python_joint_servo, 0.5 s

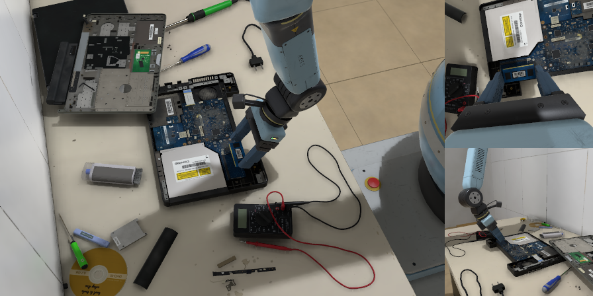R joints 3 70 -14 126 162 49 16, 659 -131 58, 50 -3 -87, -6 -100 0, 67. Camera 883 465 994, -16 -54 -83, -96 29 0
arm.servo_j([0.045, 1.230, -0.252, 2.204, 2.823, 0.848, 0.272])
arm.gripper.move(0.067)

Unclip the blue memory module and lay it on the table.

arm.servo_j([0.189, 1.280, -0.327, 2.256, 2.679, 0.986, 0.235])
arm.gripper.move(0.062)
